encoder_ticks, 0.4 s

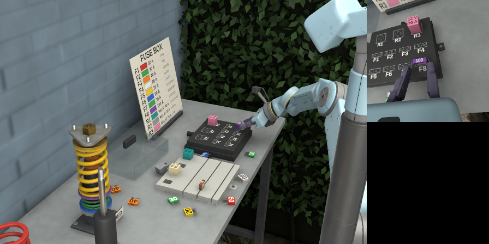R joints 34 62 22 61 32 54 67, 787 -167 65, 60 55 -57, 67 -74 -1, 35. Torso joints 395. Base. Camera -517 670 819, 82 -37 -44, -40 -91 1
2432,2758,2295,2739,2413,2657,2812,35,395,0,0,2048

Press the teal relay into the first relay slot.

2399,2641,2303,2921,2480,2539,2842,38,395,0,0,2048
